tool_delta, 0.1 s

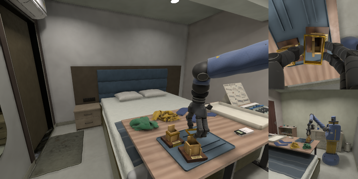R 344 371 557, 1 100 3, 8 3 -100, 44, tips 0 -32 176, 15 34 178, -15 34 178. Base. Head -32 13. Camera 524, 0 22 98, 100 0 0

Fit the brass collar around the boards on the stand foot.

R492504526500498494485t500514496i500489497m500489497 B500500500
